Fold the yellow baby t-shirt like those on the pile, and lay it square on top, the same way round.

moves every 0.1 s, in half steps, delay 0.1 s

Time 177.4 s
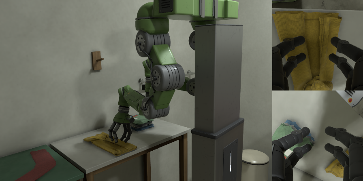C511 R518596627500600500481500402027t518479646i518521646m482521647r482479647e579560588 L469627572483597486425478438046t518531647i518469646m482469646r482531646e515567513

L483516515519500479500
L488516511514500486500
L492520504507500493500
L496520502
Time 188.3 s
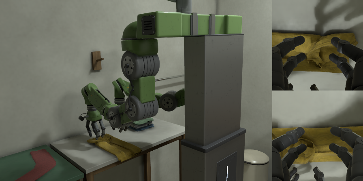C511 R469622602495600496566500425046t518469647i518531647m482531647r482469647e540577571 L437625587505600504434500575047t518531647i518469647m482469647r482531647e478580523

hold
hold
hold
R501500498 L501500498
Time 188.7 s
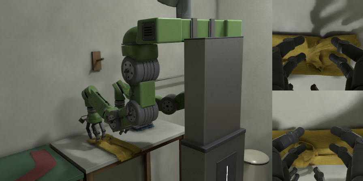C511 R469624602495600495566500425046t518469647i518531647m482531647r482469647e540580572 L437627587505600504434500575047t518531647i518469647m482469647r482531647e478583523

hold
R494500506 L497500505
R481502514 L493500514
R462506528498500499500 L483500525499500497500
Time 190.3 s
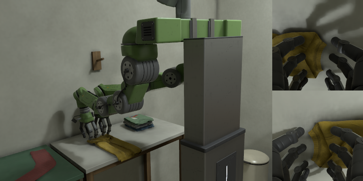C511 R441633622498599490567494426046t518469647i518531647m482531647r482469647e509554591 L424633607510599501434506575047t518531647i518469647m482469647r482531647e463571543

R506502499
hold
hold
hold
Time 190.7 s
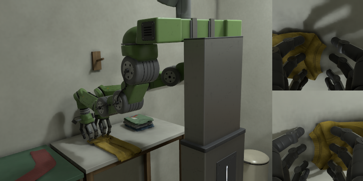C511 R441634622497599490567494426046t518469647i518531647m482531647r482469647e509553591 L424634607510599502434505575047t518531647i518469647m482469647r482531647e463571543

hold
hold
L502496497
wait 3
R505498496 L503500499
R505502496 L503504499
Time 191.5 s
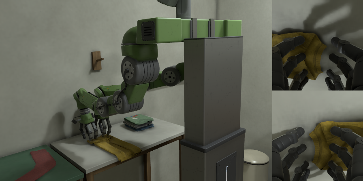C511 R441634622497599490567495426046t518469647i518531647m482531647r482469647e509553591 L424634607510599502434505575047t518531647i518469647m482469647r482531647e463571543

R505506496 L504508498
R507508497 L504510498
R507508497 L504510498
R507508497 L503510499
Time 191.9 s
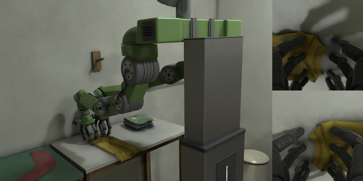C511 R441636622497599490567495426046t518469647i518531647m482531647r482469647e508552592 L424636607510599502434505575047t518531647i518469647m482469647r482531647e463572543

L504510498i500501500
R507504497 Li500501500
L504508498
hold
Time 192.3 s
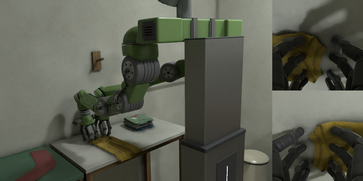C511 R441636622497599491567495426047t518469646i518531646m482531647r482469647e507550592 L424636607509600502434505575047t518531646i518468646m482469647r482531647e463572543

R507504497i500499500m500498499r500502499 L504506498i500501500m500502499r500498499
R508502496t500506499i500491499m500490498r500510498 L505506496t500494499i500510498m500511498r500490498
R509502494t500514497i500480495m500479494r500521494 L506506494t500485497i500522495m500522494r500478494
R510502492t500525492i500466487m500467487r500534487 L509506494t500474491i500535486m500534486r500466486
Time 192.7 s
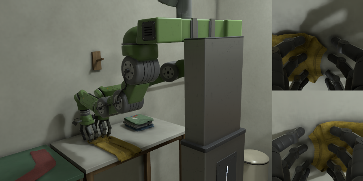C511 R441636622497599490567495426040t518472646i518528646m482525646r482474646e507550592 L424637607509600502434505575040t518529646i518473645m482475646r482526646e463572543

R510502492t500524491i500468486m500469486r500531486e518550491 L509504494t500475491i500532486m500531486r500468486e502508497
R510498492t500493503i500511505m500513505r500488505 L507500493t500507504i500488506m500487506r500513506
R513502492t500488507i500518510m500515508r500485508 L507500493t500510506i500488508m500488508r500512508
R509496494t500487507i500520510 L506500494t500505503i500494505m500495504r500505504
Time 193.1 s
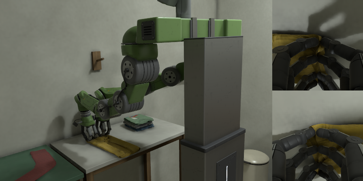C511 R442637621497599490567495426009t518485643i518510642m482511642r482489642e510558590 L425637606510600502434505575009t518515643i518490642m482490643r482511643e464574542

R510504492t500496502i500507503m500504502r500496502 L507506493t500495499i500508498m500509497r500490497
R510508492t500506498i500492498m500490497r500511497 L507508493t500488496i500516494m500518493r500482493
R510508492t500517494i500478491m500475490r500525490 L506506494t500483493i500521490m500523489r500477489
R510506492t500525488i500466481m500464480r500536480 L506504494t500484493i500521489m500522489r500478489
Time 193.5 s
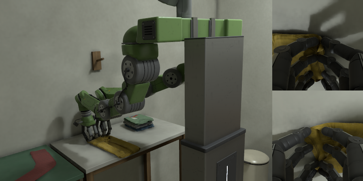C511 R442637620497599490567495426013t518484645i518513644m482514645r482486645e511561589 L426637605510600502434505575001t518512643i518495642m482495642r482505642e465575541

R509502494t500526485i500466477m500465477r500534477 L506504494t500479489i500527483m500527483r500473483
R509502494t500522488i500471481m500471481r500529481 L507502493r500472482
R509502494t500523487i500469479m500470480r500531479 L508504491t500476487i500531480m500531479r500469479
R509502494 L507504493i500532479r500468478
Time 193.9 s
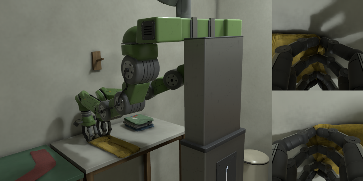C511 R443637619497599490567495426000t519491643i518505642m482505641r482495642e513564588 L426637604510600502434505575000t518511643i518495642m482496642r482505642e466575540

R509504494t500523487m500469479 L507504493t500475486i500532478m500531478
R509504494i500468479 L507504493
R509504494 L507504493m500532478
Ri500468478
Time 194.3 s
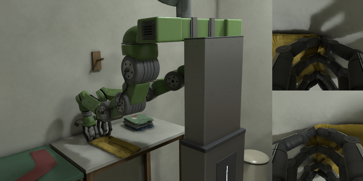C511 R444637619497599490567495426000t519491643i518505642m482505642r482495642e514565588 L427637603510600502434505575000t518511644i518495642m482496642r482505642e466576539

Rt500524486r500532478 Lr500467477
L504506498
hold
Lm500532477
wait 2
R506500494e503512499 L505500496
R506494494500502500500e505516496 L506494494
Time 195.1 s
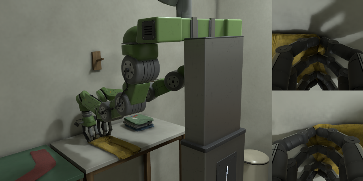C511 R444637618497600491567495426000t519490643i518505642m482505642r482495642e514566588 L427637603510600502434505575000t518511644i518495642m482496642r482506643e467576539

R508486496e508514496 L506486494502500501500i500533477
R509476494502500501500m500468478e507510497 L507476493
R512472489e512516493 L512472489502500501500
R514470483502500504500 L514470486503500502500
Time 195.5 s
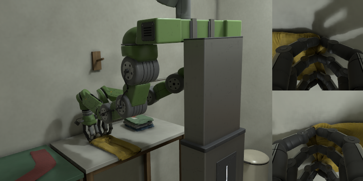C511 R445634617496600491566496425000t519490643i518505642m482505642r482495642e516570586 L428634602509600503434504575000t518511644i518495642m482496642r482505643e468578538

R518470481504500505500 L517470482503500502500
R522468478505500503500 L519466479503500502500
R522468478503500502500 L520466477505500503500
R522470478503500502500 L522470478504500505500
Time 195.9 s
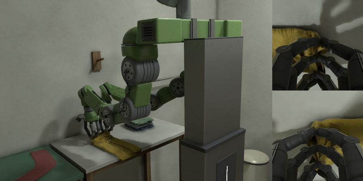C511 R449627613493600495566500425000t519490643i518505642m482505642r482495642e520577582 L432628598507600506434500575000t518511644i518495642m482496642r482505643e471579533

R518474483503500502500 L517476482502500504500
R513480487503500502500 L513482487502500501500
R507490493 L507490493
L504496498
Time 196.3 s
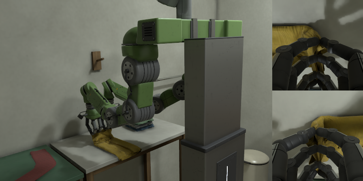C511 R452623610491600497566504425000t519490643i518505642m482505642r482495642e524581579 L435623595505600508433497575000t518511644i518495642m482496642r482505643e474581529

hold
hold
hold
hold
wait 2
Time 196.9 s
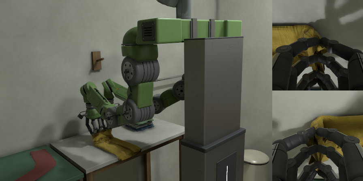C511 R452623610492600497566503425000t519490643i518505642m482505642r482495642e524581579 L435623595505600508434497575000t518511644i518495642m482496642r482505643e475580529

hold
R508492491501500503500 L508494491502500504500
R516484484504500505500 L516486484506500506500
R525478473509500508500 L525478473509500508500
R531472468511500509500 L531472468511500509500
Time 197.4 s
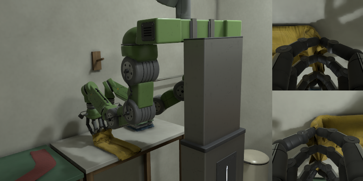C511 R453621609490599498566505425000t519490643i518505642m482505642r482495642e526582578 L436622594503599510434494575000t518511644i518495642m482496642r482505643e477582526

R533470464512500511500 L533470464512500511500
R533472464512498511500 L533472464512500511500
R533480464512498511500 L533478464512500511500
R533486464512500511500 L533486464511500512500
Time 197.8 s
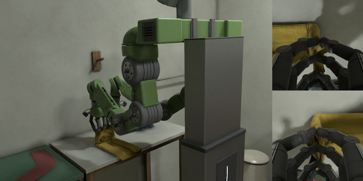C511 R459616602482598507565517426000t519490643i518505642m482505642r482495642e534589571 L442616587495598519434482573000t518511644i518495642m482496642r482505643e484586516

R534492463514500512500e555518464 L534492463513500513500e522516471
R535496461514500512500 L538498461514500512500e543532440
R537500459516500513500 L539500459516500513500
R535502461516500513500t500525486 L537502459516500513500
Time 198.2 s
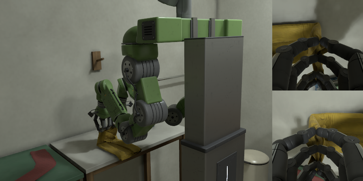C511 R465613594473595516564530429000t519490643i518505642m482505642r482495642e545594564 L449614579486595528437470571000t518511644i518495642m482496642r482505643e493592504

R528500468512500511500 L528500468512500511500
R522500478507500507500i500468478 L520502477507500507500
R512500489t500525485r500533477 L511500491504500505500t500474485
Rm500467477
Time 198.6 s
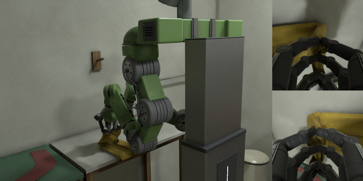C511 R471613588466591525561542432000t519491644i518504642m482505642r482495642e556599558 L454614573479591537439458568000t518511644i518495642m482496642r482505643e501596492

Rt500526484 L501500498500500500500
hold
Ri500469478r500534476
L503498499
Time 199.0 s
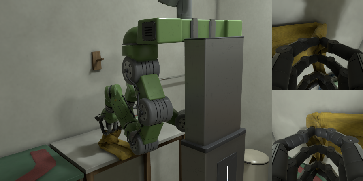C511 R472614587466591525561542432000t519490645i518502641m482504642r482495643e556599558 L455614572478590537440457567000t518511644i518495642m482496642r482505643e501596491

hold
R503500499502500501500 L503500499
R507504493505500503500 L508502491503500502500
R516508484507500507500 L517506482507500507500
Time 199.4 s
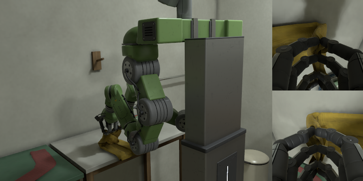C511 R472614587465590525560542432000t519490645i518502641m482505643r482495643e556599558 L455614572478590537440458567000t518511644i518495642m482496642r482505643e501596491

R526514472512500511500 L526512472512500511500
R533518464517500514500 L532516466517500514500
R534518463518500517500 L535518461518500517500
R533518464518500517500 L534518463518500517500
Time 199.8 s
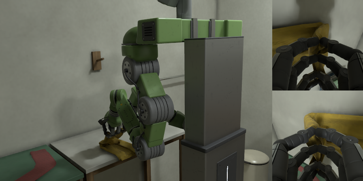C511 R476616583459585533557552436000t519490645i518502641m482505643r482495643e567603554 L459616567472585545443448563000t518511644i518495642m482496642r482505643e508598478

R532522466516500516500 L533522464516500516500
R531528468514500514500 L529526467516500513500
R528532468513500513500 L528530468514500512500
R527532470514500512500 L527532470512500511500
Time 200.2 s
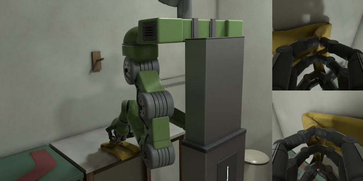C511 R482620576451577542551564443000t519490645i518502641m482505643r482495643e584605554 L465620561464577553449436557000t518511644i518495642m482496642r482505643e513594456

R527534470512500511500 L527534470512500511500
R526534472511500509500 L526534472512500511500
R523528477509500508500 L523528477511500509500
R516520484506500506500 L516520484507500507500
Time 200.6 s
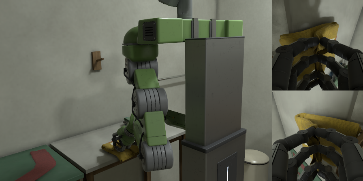C511 R488627569445567549545574450000t519490645i518502641m482505643r482495643e595604558 L471628554458568560455427551000t518511644i518495642m482496642r482505643e508587440

R507512493 L507510493
L503504499502500501500
R502500501500500500500
hold
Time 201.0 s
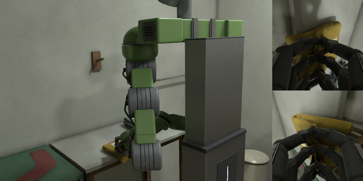C511 R490630567443564551543577452000t519490645i518502641m482505643r482495643e597604560 L473630552456564563457423548000t518511644i518495642m482496642r482505643e501585436

hold
R500500500
L499500502
R497502501
hold
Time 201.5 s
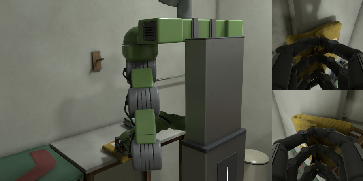C511 R490630567443564551543577452000t519490645i518502641m482505643r482495643e597604560 L473630552456564563457423548000t518511644i518495642m482496642r482505643e502585436

hold
hold
R508504498502498501500 L508506496
R513506494503496502500 L516510491502498501500
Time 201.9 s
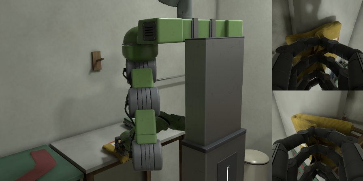C511 R489630567443564551543577452000t519490645i518502641m482505643r482495643e597604560 L473630552456564563457423548000t518511644i518495642m482496642r482505643e502585436

R517508492502494504500 L518510491501496503500
R517510492501494503500 L518508491502494504500
R517510492502494501500 L518510491
R514508493502496501500 L517510492502496501500
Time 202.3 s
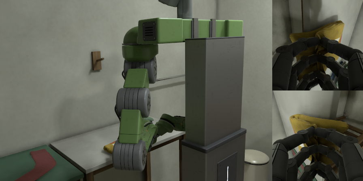C511 R493632565440562550543578455000t519490645i518502641m482505643r482495643e601603563 L476632550453563562457422546000t518511644i518495642m482496642r482505643e489585436

R511504495 L511504495502496501500
hold
hold
hold
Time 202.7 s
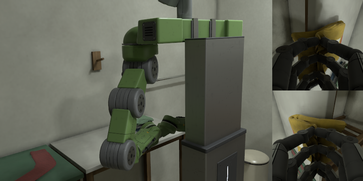C511 R494633564439561550543579456000t519490645i518502641m482505643r482495643e603602565 L478633549451561562457421544000t518511644i518495642m482496642r482505643e479585439

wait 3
R503502499t500526484i500471479m500468477r500532477 L503502499t500475486i500532478m500531478r500468478
R504504498t500517491i500483490m500480488r500520488 L504504498t500484493i500520489m500519489r500480489
R504506498t500501499i500504501m500501500r500499500 L504504498t500499500i500499500m500498500r500501500
R504504498t500492502i500516505m500514504r500486504 L502504497t500508502i500487504m500486504r500513504
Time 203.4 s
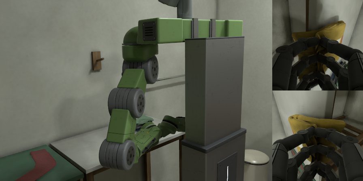C511 R495634564439561550543579456000t519490645i518502641m482505643r482495643e603602565 L479634548451561562457421544000t518511644i518495643m482496643r482506643e478585440

R504504498t499490502i500519506 L502504497t500509502i500484504m500486503r500513503
R504504498i500515504m500511503 L505504496m500489503
R504504498t500497500i500506501 L505504496i500494501r500505501
R505502496502500501500t500499500i500502500m500503500r500497500 L504504498t500502500i500497500m500496501r500504501
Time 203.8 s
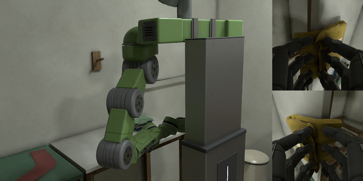C511 R495635564439561549543579456022t518481647i518519647m482517646r482483647e603602566 L479635548451561562457421544021t518519647i518481647m482483646r482517646e476585441

R506502494t500494500i500506500m500508500r500492500 L506504494t500507500i500493500m500491500r500508500
R508502491502500501500t500489500i500510500m500512500r500488500 L510502492502500501500t500510500i500490500m500488500r500511500
R511502491502500504500i500509500 L511502491502500504500
R511502491 L508502491502500504500
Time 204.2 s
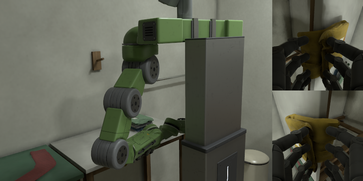C511 R497635562438561550543579457034t518475647i518525647m482525647r482475647e603602567 L481635546451561562457421544035t518526647i518475647m482475647r482525647e471584443

R510502492503500502500 L510502492503500502500
R510502492503500502500 L511502491
R509502489 L511502491502500504500
R511504491502500501500t500497500i500503500m500503500r500497500 L509502489t500503500i500497500m500498500r500503500
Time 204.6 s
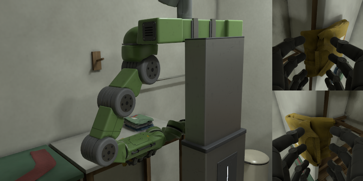C511 R499635560437558551541581459045t518470647i518530647m482531647r482470647e603601570 L482636544450559564458419542044t518530647i518470647m482469647r482530647e462584450

R506504494503500502500t500492500i500508500m500508500r500492500 L506502494501500503500t500508500i500492500m500492500r500508500
R503504499t500487500i500514500m500513500r500487500 L503504499502500501500t500513500i500487500m500487500r500513500
R500504500501500503500t500484500i500517500m500517500r500483500 L502504501t500516500i500483500m500483500r500517500
R499504502t500483500i500518500m500518500r500482500 L500504500502500501500t500518500i500482500m500482500r500518500
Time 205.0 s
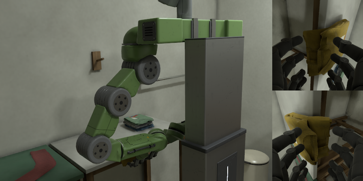C511 R500636559436556552540583460060t518462647i518537647m482537647r482463647e602601571 L484636543449557565460418541058t518538647i518463647m482463647r482537647e457584456

R499504502502500501500t500483500i500518500m500518500r500482500 L499506502501500503500t500518500i500482500m500482500r500519500
R500504500502500501500 L499506502502500504500
R500504500502500501500r500493499 L500504500
R501504503502500501500 L502504501502500501500
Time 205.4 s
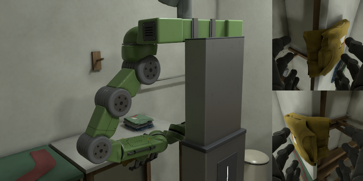C511 R499637559435555553539583461101t518441647i518558647m482558647r482442647e602601571 L483637543448555565461417540101t518559647i518442647m482442647r482558647e457585456

R501506503501500503500 L501504503
R502506501502500504500 L499504502502500501500
R500504500 L500504500
R500504500502500501500 L502504501503500502500
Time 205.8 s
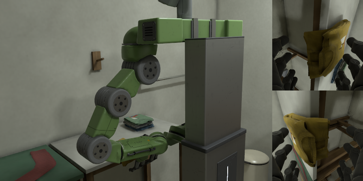C511 R499638560434553553538584462105t518440647i518560647m482560647r482439646e602601572 L483638544448554566462416539104t518561647i518440647m482440647r482561647e457585457

R499504502502500501500 L502504501
R499504502 L499504502501500503500
R500504500502500501500 L500504500501500503500
R500504500 L500504500
